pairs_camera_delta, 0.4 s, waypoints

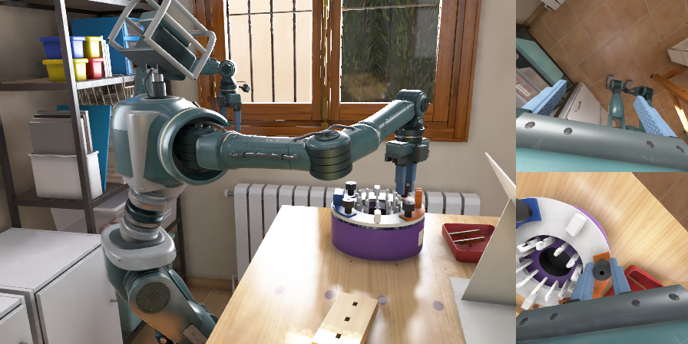R 363 40 1099, 2 96 27, 81 -17 56, 25. L -103 -173 1664, 3 96 27, 48 22 -85, 110. Base. Camera 465, -3 -96 -27

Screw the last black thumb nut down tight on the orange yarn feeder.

R: position x=+1 y=+0 z=+0 rotation rx=+0.2 ry=+49.0 rz=+13.6 grip=-8 | L: position x=+0 y=+0 z=+0 | base forward=+0 left=+0 turn_left=+0.0
